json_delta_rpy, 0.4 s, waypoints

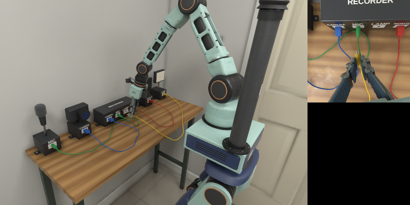R 507 36 91, 23 8 -97, 28 -96 -1, 12. Base. Camera -203 752 622, 56 -72 -42, -77 -63 4

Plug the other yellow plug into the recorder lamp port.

{"arm": {"position": {"x": 56.7, "y": -56.1, "z": -20.8}, "rotation": {"roll": -0.5, "pitch": 0.0, "yaw": -14.5}, "grip": 0.00}}
